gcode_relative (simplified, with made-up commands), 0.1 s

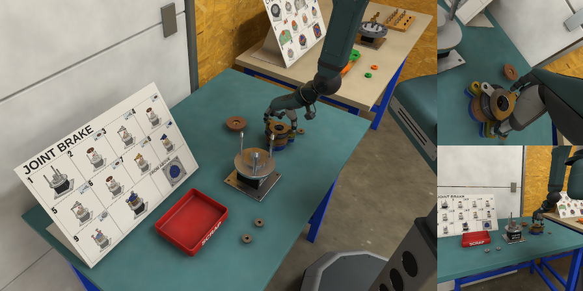R 378 361 71, 8 -4 -100, 58 81 1, 56, tips 15 -1 124, 15 95 125, 6 43 74. Base. Camera -464 643 790, 73 -7 -69, -10 -100 0

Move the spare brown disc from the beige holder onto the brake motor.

G91 G1 X0.5 Y0.4 Z2.0 A0.0 B0.0 C0.0 S56.5
M100 (index) 0.0 1.2 0.0
